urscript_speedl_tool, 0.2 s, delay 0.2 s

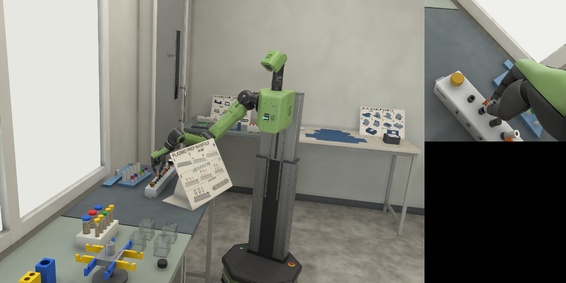R -259 691 1952, 0 100 0, -99 0 -13, 0, tips 15 36 124, 16 58 126, 7 45 63, -10 43 56. Base. Camera 803, 1 25 97, 100 -6 0

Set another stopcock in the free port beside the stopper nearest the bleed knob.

speedl(in_tool([-0.003, 0.002, 0.020, -0.02, -0.02, 0.02]), a=5)
rq_move(255)
set_thumb([0.000, 0.000, 0.000])
set_index([0.000, 0.000, 0.000])
set_middle([0.000, 0.000, 0.000])
set_ring([0.000, 0.000, 0.000])
set_base([0.000, 0.000, 0.00])
